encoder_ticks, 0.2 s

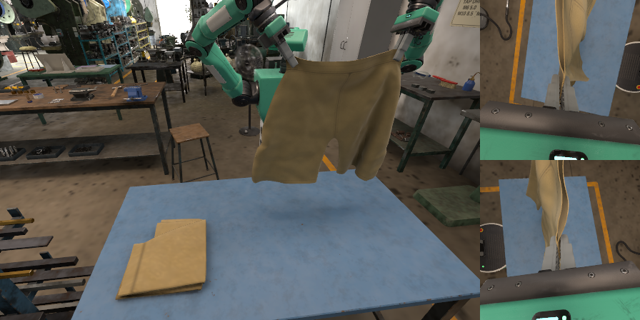R joints 145 30 -122 66 -24 81 117, 640 -158 1430, 19 57 -80, 97 0 24, 4. L joints 125 29 -76 62 -66 104 -46, 638 167 1436, 22 -37 -90, -97 -1 -24, 4. Torso joints 616. Base. Camera 1360 -389 1564, -84 8 -54, 11 99 -1
3702,2389,665,2795,1773,2967,3382,4,3471,2375,1178,2757,1298,3236,1529,4,616,0,0,2048

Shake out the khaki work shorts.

3690,2425,649,2883,1786,2960,3420,5,3430,2418,1165,2845,1352,3233,1591,5,616,-1,0,2048
